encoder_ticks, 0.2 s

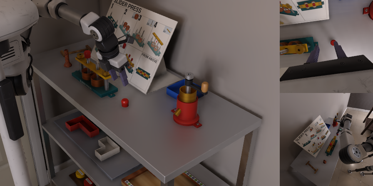R joints -45 110 74 138 83 84 -88, 571 -159 100, 30 -4 -95, -14 -99 0, 48. Torso joints 595. Base. Camera -301 -924 745, 68 52 -52, 61 -79 -1
1539,3302,2895,3614,2989,3007,1046,48,595,0,0,2048

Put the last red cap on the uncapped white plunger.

1589,3288,2963,3624,3048,2973,1019,48,595,0,0,2048
